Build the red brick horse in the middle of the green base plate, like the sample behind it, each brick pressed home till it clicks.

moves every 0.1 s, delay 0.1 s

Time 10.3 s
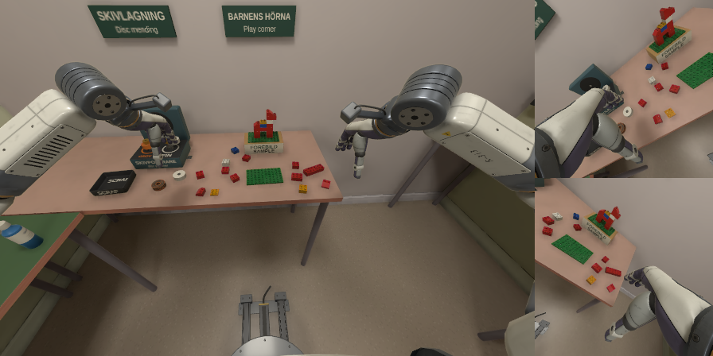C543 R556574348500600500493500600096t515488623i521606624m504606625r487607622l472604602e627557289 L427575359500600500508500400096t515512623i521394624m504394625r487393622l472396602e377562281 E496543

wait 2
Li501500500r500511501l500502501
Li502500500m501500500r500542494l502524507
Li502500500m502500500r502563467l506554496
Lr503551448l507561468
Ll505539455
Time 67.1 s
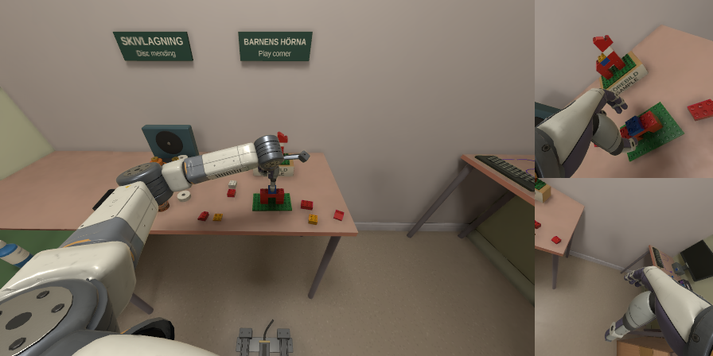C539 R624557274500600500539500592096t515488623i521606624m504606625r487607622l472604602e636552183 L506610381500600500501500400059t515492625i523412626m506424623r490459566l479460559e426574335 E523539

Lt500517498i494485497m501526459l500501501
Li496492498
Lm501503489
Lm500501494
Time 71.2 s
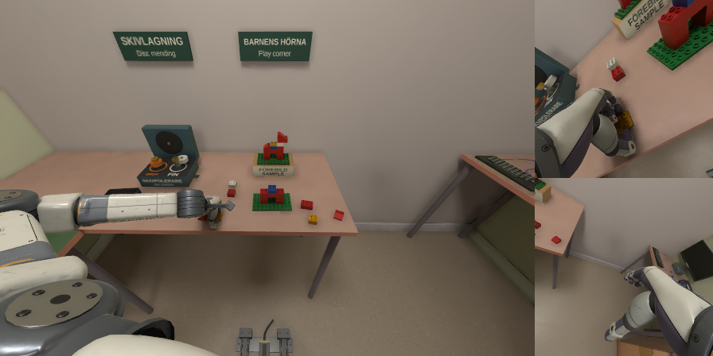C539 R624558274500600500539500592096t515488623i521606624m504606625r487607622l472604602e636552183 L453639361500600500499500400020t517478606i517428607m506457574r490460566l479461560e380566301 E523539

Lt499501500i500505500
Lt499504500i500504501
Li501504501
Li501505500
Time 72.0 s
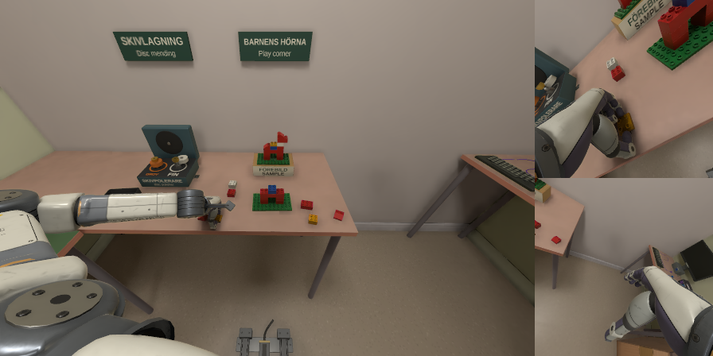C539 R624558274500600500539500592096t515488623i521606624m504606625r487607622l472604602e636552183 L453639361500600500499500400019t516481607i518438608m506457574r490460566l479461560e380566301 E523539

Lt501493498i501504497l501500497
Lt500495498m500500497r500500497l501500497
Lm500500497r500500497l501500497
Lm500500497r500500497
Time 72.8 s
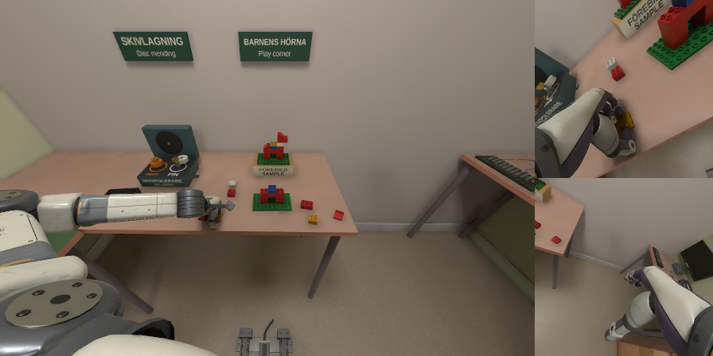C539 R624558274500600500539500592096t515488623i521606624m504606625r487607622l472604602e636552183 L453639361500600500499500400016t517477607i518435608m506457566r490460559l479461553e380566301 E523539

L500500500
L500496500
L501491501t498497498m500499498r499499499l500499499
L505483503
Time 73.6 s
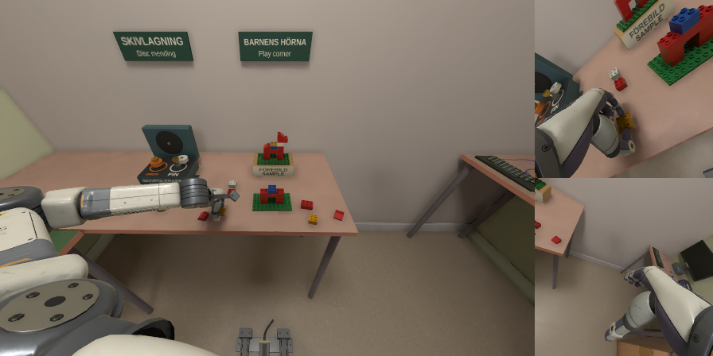C539 R624558274500600500539500592096t515488623i521606624m504606625r487607622l472604602e636552183 L463628365501600499499499400017t516477607i518435608m506455562r490458556l478458551e384567306 E523539

L548476520498499498500
L551477521498499498500
L552476521498499498500
L551477521498499498500
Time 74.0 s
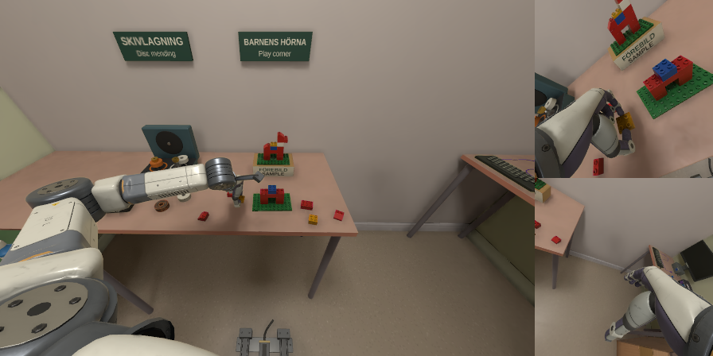C539 R624558274500600500539500592096t515488623i521606624m504606625r487607622l472604602e636552183 L483619373504600496501495400017t516477607i518435608m506455562r490458556l478458551e399574321 E523539

L549479520498499498500e546503531
L544484518499499498500
L539488516499499498500
L532496513
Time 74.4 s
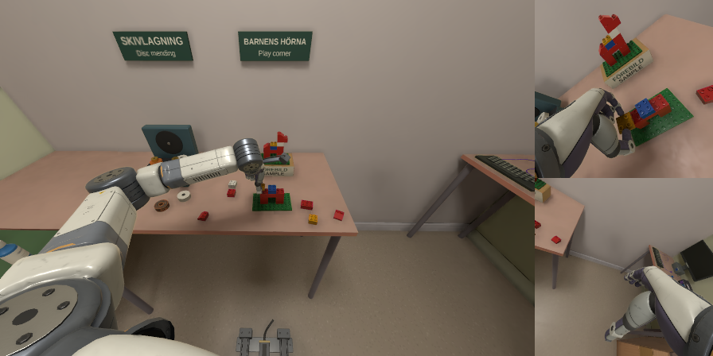C539 R624557274500600500539500592096t515488623i521606624m504606625r487607622l472604602e636552183 L498613379506600494502493400017t516477607i518435608m506455562r490458556l478458551e416575331 E523539

L525502510
L515508506
L507509503
L501507500
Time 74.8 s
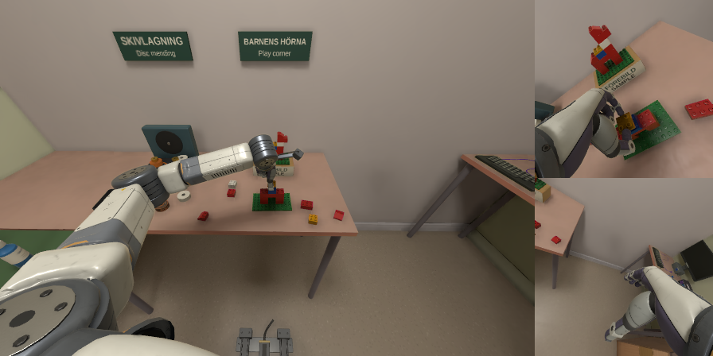C539 R624557274500600500539500592096t515488623i521606624m504606625r487607622l472604602e636552183 L505615382507600493502493400017t516477607i518435608m506455562r490458556l478458551e423576334 E523539

hold
hold
L500501500
hold
hold
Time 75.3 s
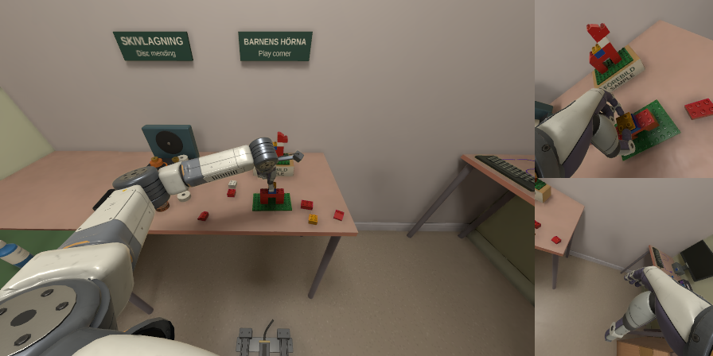C539 R624557274500600500539500592096t515488623i521606624m504606625r487607622l472604602e636552183 L505615382507600494502493400017t516477607i518435608m506455562r490458556l478458551e423577334 E523539

L500501500499498498500t499496498i502509496m500500501r500499500
L500501500499497496500t499492497i502513494l500500501
L499502500499496495500t499491496i502514493
L499502500500496495500t500488495i503516493
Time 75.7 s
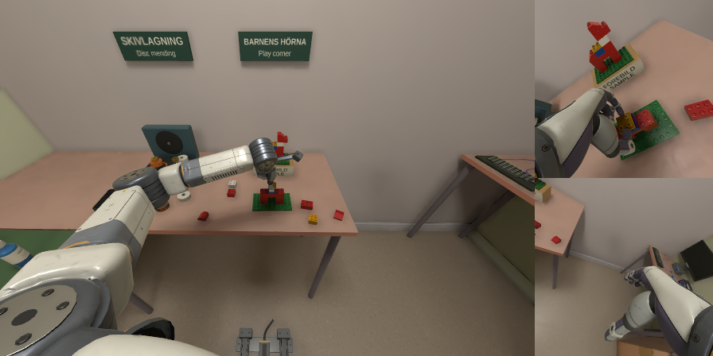C539 R624557274500600500539500592096t515488623i521606624m504606625r487607622l472604602e636552183 L505616382510599493504492400017t516477608i517435608m506455563r490457556l478458551e422577333 E523539

L500502500500497496500m500500499l501500500
L500503500
L500505500
L500506500
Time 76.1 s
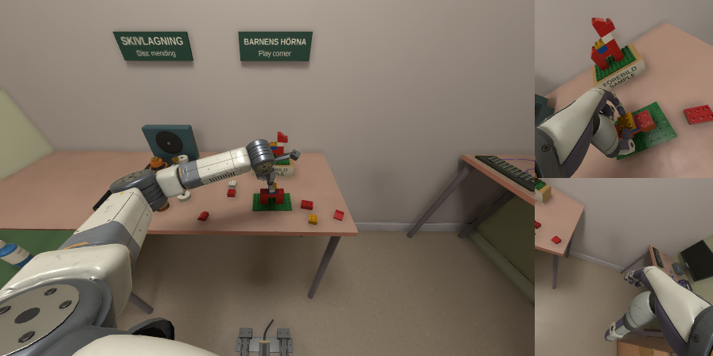C539 R624557274500600500539500592096t515488623i521606624m504606625r487607622l472604602e636552184 L505617382515599493507492401016t516476608i520435609m506455562r490457556l478458551e421578333 E523539

hold
hold
hold
L500502500
L499499500
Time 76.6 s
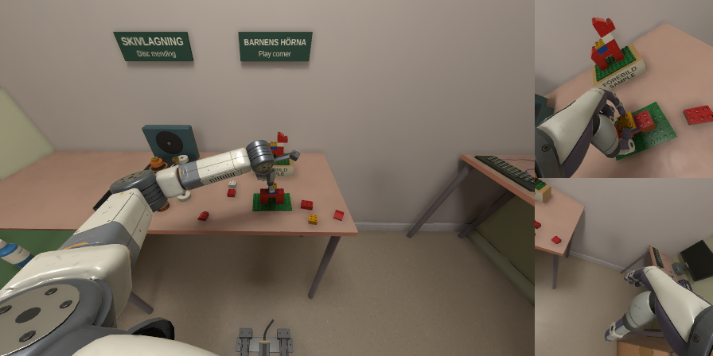C539 R624558274500600500539500592096t515488623i521606624m504606625r487607622l472604602e636552184 L505617382515599493507492401016t516476608i520435609m506455562r490457556l478458551e421578333 E523539

L499498500500499501500
L498497500
L499498499500500500500
hold
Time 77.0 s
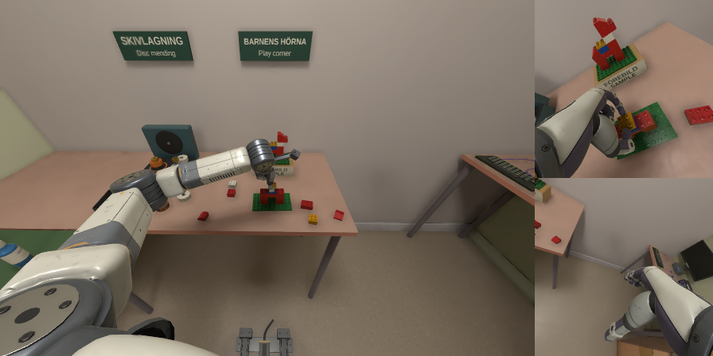C539 R624557274500600500539500592096t515488623i521606624m504606625r487607622l472604602e636552184 L505616382515599493508492401016t516476608i520435609m506455562r490457556l478458551e421578333 E523539

hold
hold
L500501500500499500500
hold
L500503500500499500500
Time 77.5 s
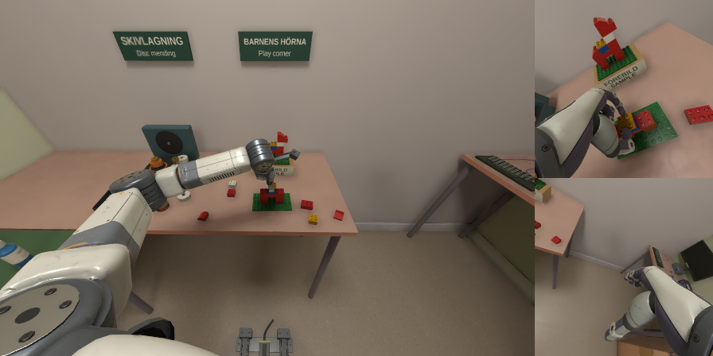C539 R624557274500600500539500592096t515488623i521606624m504606625r487607622l472604602e636552183 L505616382515599493509492401016t516476608i520435609m506455562r490457556l478458551e421578332 E523539

L500505500
hold
L500503500
hold
hold
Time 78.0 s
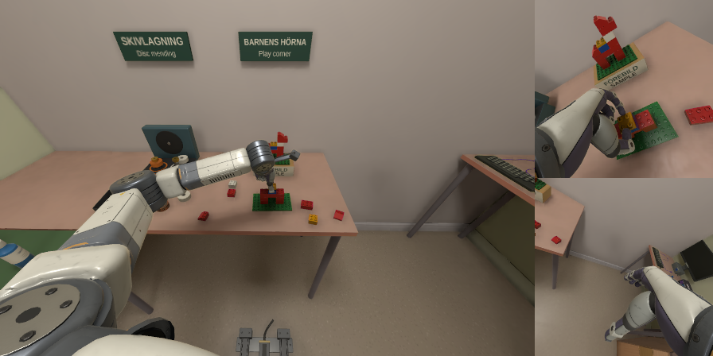C539 R624557274500600500539500592096t515488623i521606624m504606625r487607622l472604602e636552184 L505617382515599494509492401016t516476608i520435609m506455562r490457556l478458551e421579333 E523539

L500507500t501489494
L500511500
L500513500
L500515500
L500513500
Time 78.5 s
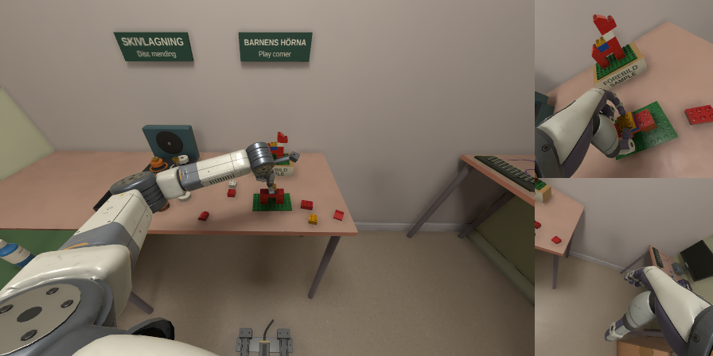C539 R624557274500600500539500592096t515488623i521606624m504606625r487607622l472604602e636552184 L505618382516599495509493401016t517476607i521435609m506455562r490457556l478458551e421580333 E523539

hold
L500513501
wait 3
L500506500t501494498i500509497
L500500500t500499500i500501500e501494502
L500499501t500502500i500498500e502495502
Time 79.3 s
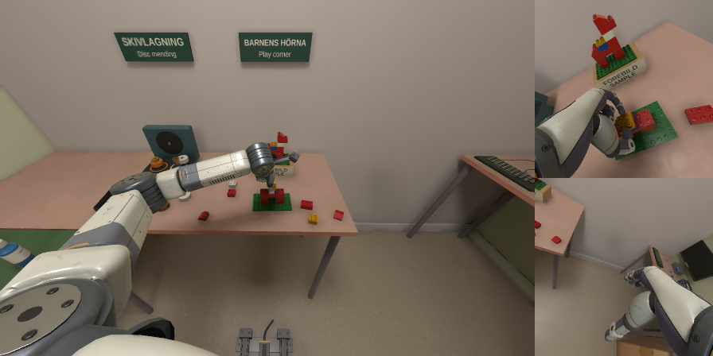C539 R624557274500600500539500592096t515488623i521606624m504606625r487607622l472604602e636552184 L505618382515599494509492401016t517476608i521435609m506455562r490457556l478458551e421579332 E523539

Lt499505500i500496500
Lt499505500i500495500
Lt500502499i499494499m500501503r500501502l500501501
Lt501498499i498497499m500501506r500500504l501502505
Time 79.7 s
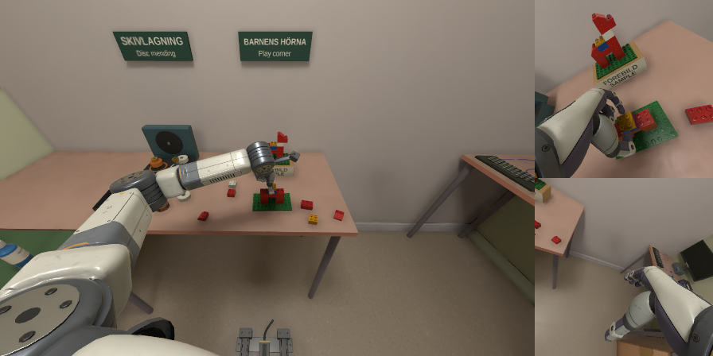C539 R624558274500600500539500592096t515488623i521606624m504606625r487607622l472604602e636552183 L505618382515599493509492401023t516481607i520429609m506455563r490457556l478458551e421578332 E523539

L501498500t500501499i497493499r500501504l500501503
L500490500t498509506i496489506m500500506l501502503
L500480500m500500506r500503504l501502503
L500474500t499507505r500502504
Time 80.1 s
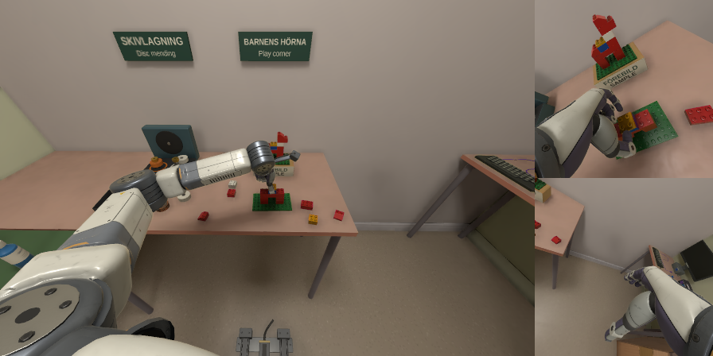C539 R624558274500600500539500592096t515488623i521606624m504606625r487607622l472604602e636552183 L505615382515599494509492401032t515485610i517420612m506456570r490458560l479460555e421577333 E523539

L500475500i499499501m500500503r500501505l500500502
L500484500t500501501r500500502l500500501
Lr500500502l500500501
Ll500500501
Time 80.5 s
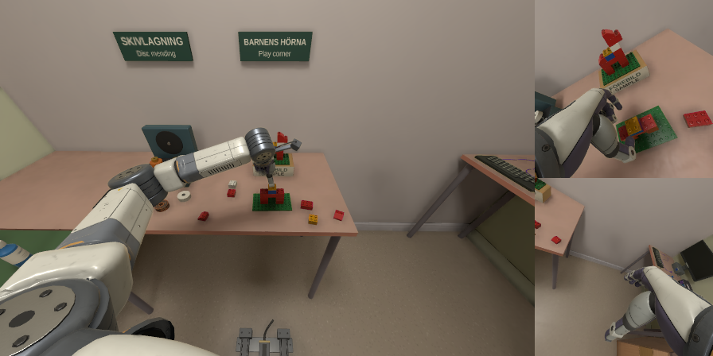C539 R624558274500600500539500592096t515488623i521606624m504606625r487607622l472604602e636552183 L505607382515599493509492401038t515489613i515417614m506456574r490460565l479462558e422575334 E523539

L500500500
Ll500499501
Li500499501m500500501
Lt501504505i501494507m499500512
Lt501512509i504485510m499491532
Lt498518509i506481508m499463547
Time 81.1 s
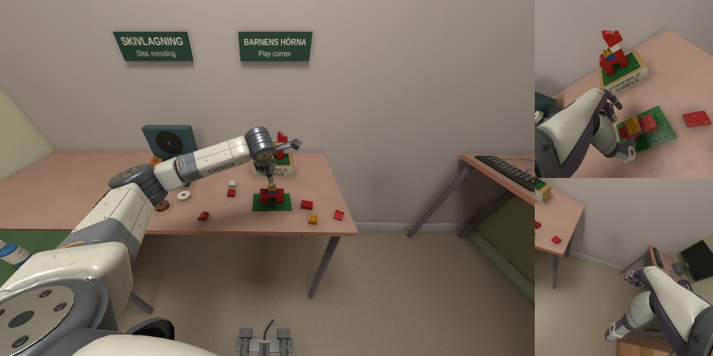C539 R624558274500600500539500592096t515488623i521606624m504606625r487607622l472604602e636552183 L505607382515599493509492401053t516498621i517405623m505453597r490460566l478461560e422575334 E523539

Lt500517505i507488504m501441537
Lm501454518
Lt501505500i503498500m501472502
Lm501489499
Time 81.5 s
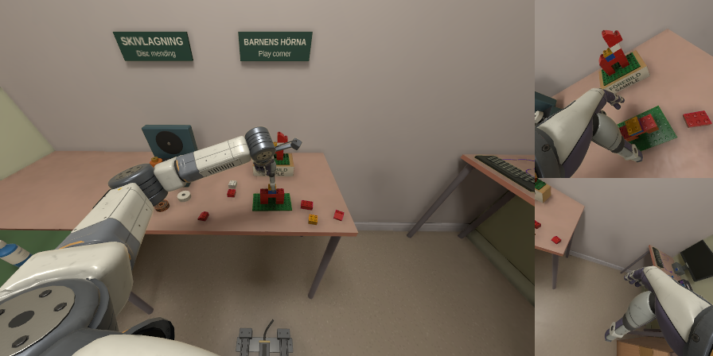C539 R624558274500600500539500592096t515488623i521606624m504606625r487607622l472604602e636552183 L505607382515599493509492401096t515511623i523396625m506400626r490460566l478461560e422575334 E523539

hold
Lm500497500
hold
L498499500t500489501i500507500m500508500
L493497498i500512500m500512500
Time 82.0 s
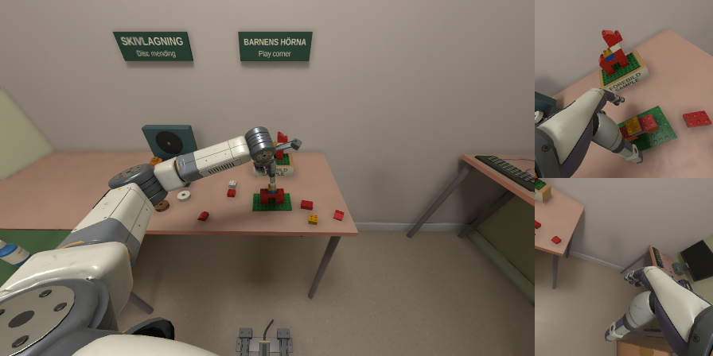C539 R624558274500600500539500592096t515488623i521606624m504606625r487607622l472604602e636552183 L505607382515599493509492401091t515506624i524401626m506398625r490460566l478461560e422575334 E523539

L486496496500501501500t500486501i500512500m500512500
L476498492501503501500t500488500i500511500m500512500
L467502489501504502500t500488500i500513500m500512500
L458507486501505502500t500487500i500512500m500512500
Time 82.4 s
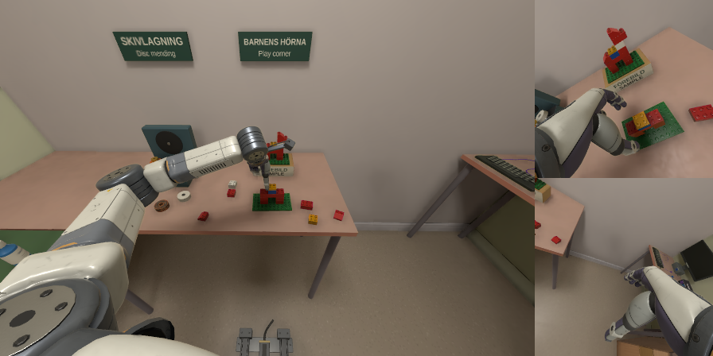C539 R624558274500600500539500592096t515488623i521606624m504606625r487607622l472604602e636552183 L496607379513599494506493400064t515493625i524415626m506412625r490460566l479461560e413574330 E523539

L453511485501506503500t500490500i500505500m500511500e453490473
L449513484502507504500t500489499i500504500m500505499r500500499l500500499
L448513483502508504500t500498500i500503500m500504500r500499500l501500500
L448513483502508503500t500491499i500508499m500506499r500500499l500500499
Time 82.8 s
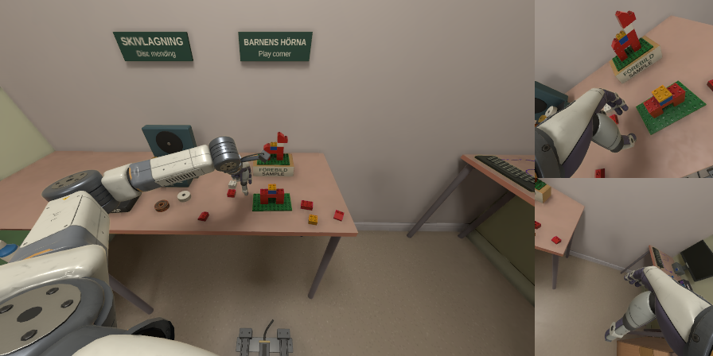C539 R624558274500600500539500592096t515488623i521606624m504606625r487607622l472604602e636552183 L474612372507600496496496400043t515481624i524423625m506422625r490460566l479461559e395570318 E523539

L448513483502508503500t502478495i499514498m500513497r500500497l500500498
L449514483502508503500t500502500i500499500m500500501r500500501l500500501
L450514484502507503500m500496501r500500501
L454514485501506503500
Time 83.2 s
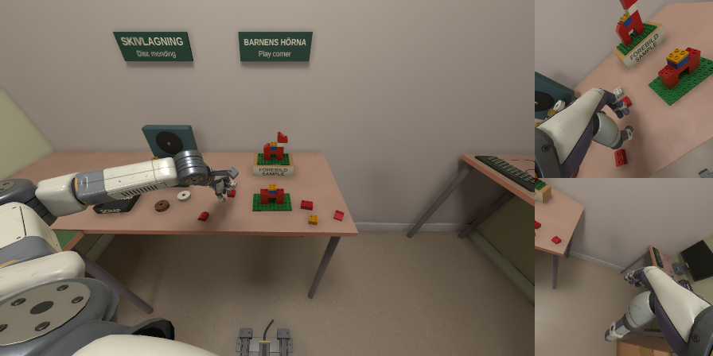C539 R624558274500600500539500592096t515488623i521606624m504606625r487607622l472604602e636552183 L454618366503600498486499401039t515479624i524425625m506425625r490460566l479461560e380561300 E523539

L459513487501506503500
L467513489501505502500
L473513491501503501500
L481513494501502501500
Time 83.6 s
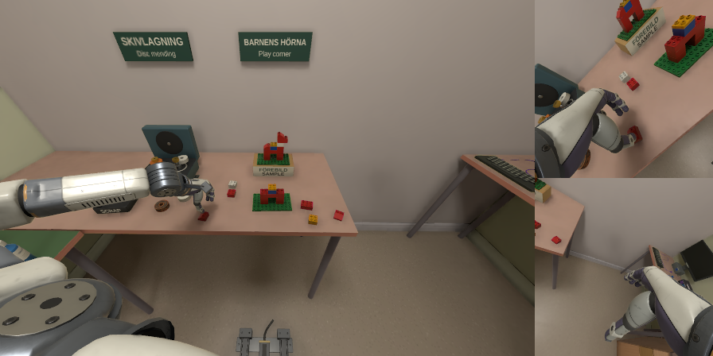C539 R624558274500600500539500592096t515488623i521606624m504606625r487607622l472604602e636552183 L441623361501600500480500402043t515482624i524424625m506424625r490460566l479461560e373552288 E523539

L488512496
L495508499
hold
hold
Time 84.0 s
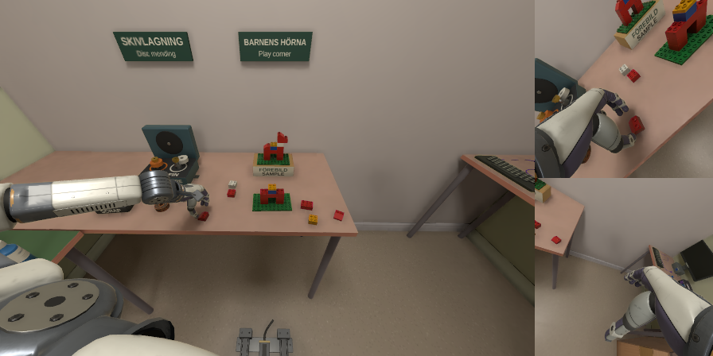C539 R624558274500600500539500592096t515488623i521606624m504606625r487607622l472604602e636552183 L439625361500600500479500402043t515482624i524424625m506424625r490460566l479461560e373550286 E523539

hold
L501508500
L501516501t500498500
L501520501t500494500i500502500m500502500r500500499l500500499
L500518501500499500500t500495500i500504500m500504500r499500500
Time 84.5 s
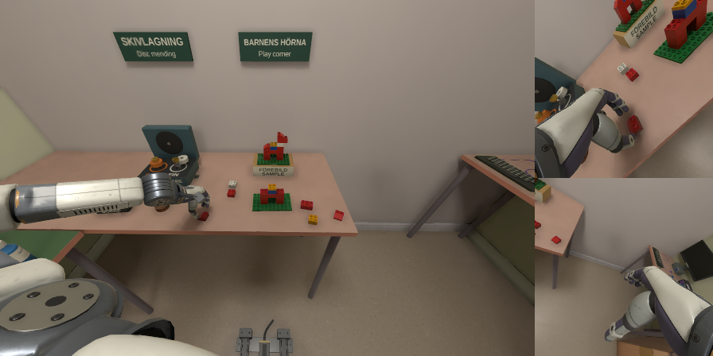C539 R624558274500600500539500592096t515488623i521606624m504606625r487607622l472604602e636552183 L440629361500600500479500402042t515481624i524424625m506424625r490460566l479461560e373552288 E523539

L500514500t500496500i500505500m500504500
L500510499t500496500i500504500m500504500r500500501
Li500504500m500504500
Lt500497500i500504500m500504500l501500500
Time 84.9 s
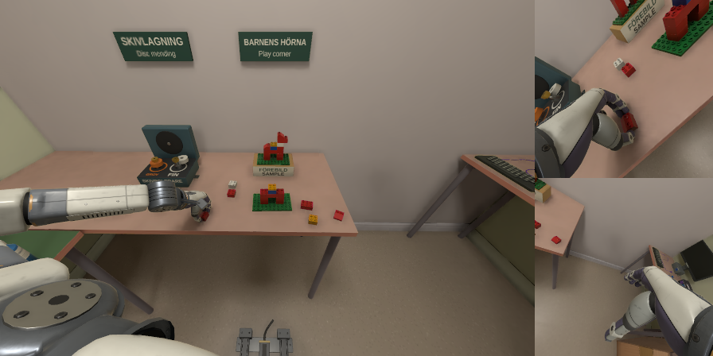C539 R624558274500600500539500592096t515488623i521606624m504606625r487607622l472604602e636552183 L440634361500600500480500402030t515475624i524429625m506429625r490460566l478461559e374553290 E523539

Lt500499500i500504500m500504500
Lt500498500i500501500m500501500
Lt501482495i499507498m500507497r500500498l500500499
Lt503466487i498515495m499514494r500500497l500500497
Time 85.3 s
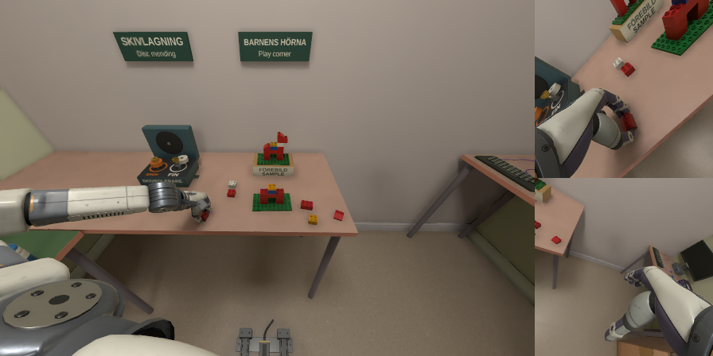C539 R624558274500600500539500592096t515488623i521606624m504606625r487607622l472604602e636552183 L440634361500600500480500402028t515474624i524431625m506431625r490460566l479461559e374553290 E523539

Lt505459481i498520493m499519492
L501497501m499519492r500500497l501500497
L502491501i497521493m499520492r500500497
L508485503i497521493l501499498
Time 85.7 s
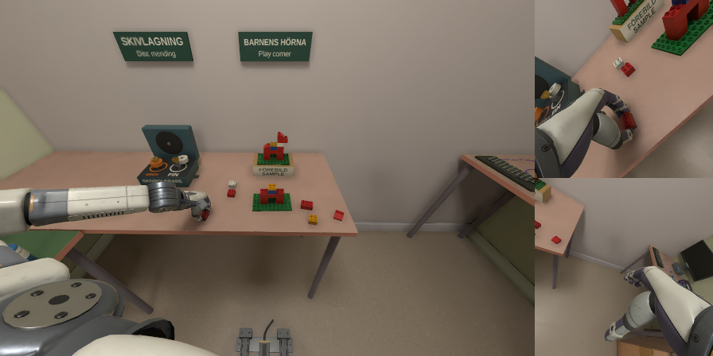C539 R624558274500600500539500592096t515488623i521606624m504606625r487607622l472604602e636552183 L440632361500600500480500402025t515472624i523432625m506432625r490460562l479460555e374553289 E523539

L517481506500499500500r500500497l500500498
L529480510500497500500
L539480514500495500500m499521491r500499497l500500498
L547479516500494500500
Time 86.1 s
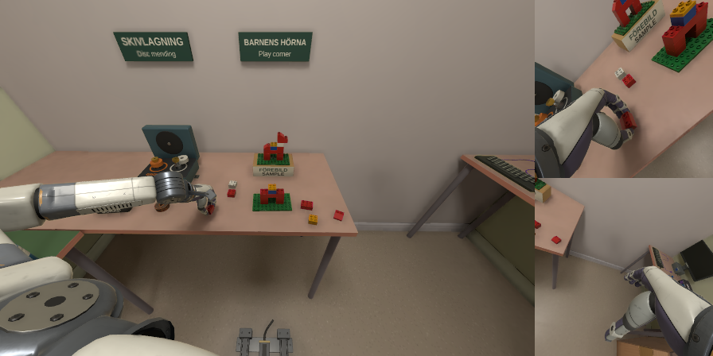C539 R624558274500600500539500592096t515488623i521606624m504606625r487607622l472604602e636552183 L450625364500600500484500401025t515472624i524432625m506432625r490460559l479460553e377559296 E523539

L550480517500494500500
L551480517500494500500r500499498l500499499e536525545
L551480518500494500500
L551480518500494500500
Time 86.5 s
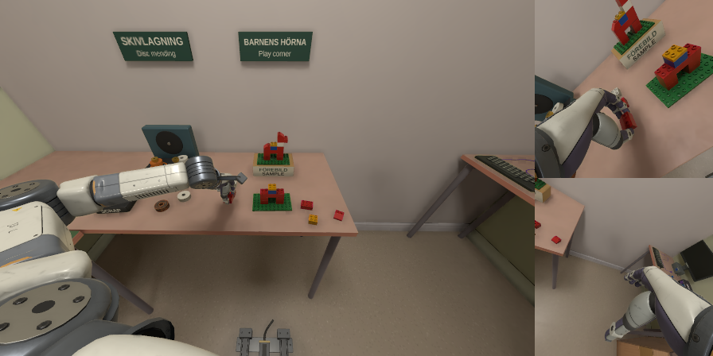C539 R624557274500600500539500592096t515488623i521606624m504606625r487607622l472604602e636552183 L472616372500600500493500400025t515472624i524432625m505432625r490459557l479459552e390569313 E523539

L550482517500494500500m501520491r499499499l500499499
L547484515500494500500
L541486514500495500500
L534491512500496500500
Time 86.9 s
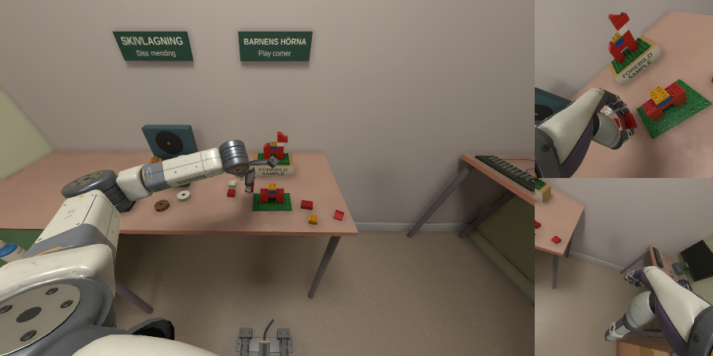C539 R624557274500600500539500592096t515488623i521606624m504606625r487607622l472604602e636552183 L490610378500600499500499400025t516472624i524432625m508432625r490458556l478458551e409574327 E523539

L528496510
L521503507501499500500
L511512504501499500500
L504517501
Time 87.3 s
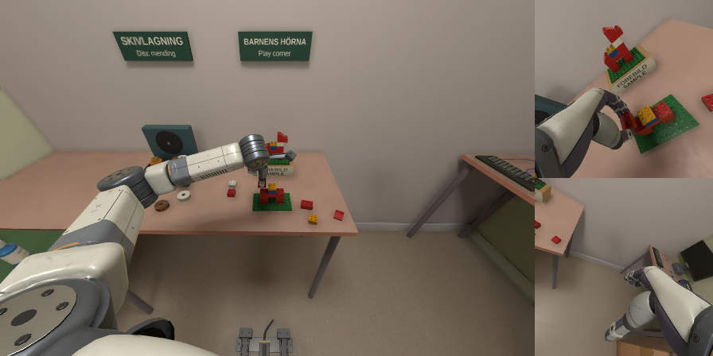C539 R624558274500600500539500592096t515488623i521606624m504606625r487607622l472604602e636552183 L497611381500600500502500400025t516472624i524432625m508432625r490458556l478458551e418576332 E523539

L501516500e500503499
L500510499
hold
hold
